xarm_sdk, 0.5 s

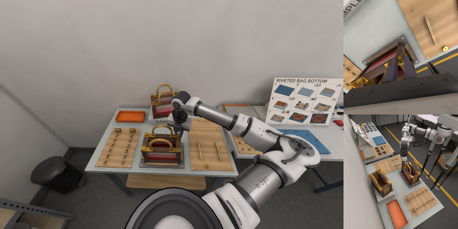R 637 -20 144, 1 0 -100, -32 -95 0, 18. Base. Camera 252 3 665, 72 3 -70, 4 -100 0
arm.set_servo_cartesian([637.1, -19.8, 143.5, -179.8, -0.3, -18.4])
arm.set_gripper_position(137)
base.move(0.0, 0.0, 0.0)

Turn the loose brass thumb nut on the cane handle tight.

arm.set_servo_cartesian([636.9, -19.9, 143.5, -179.8, -0.3, -18.2])
arm.set_gripper_position(253)
base.move(-0.1, 0.0, 0.0)
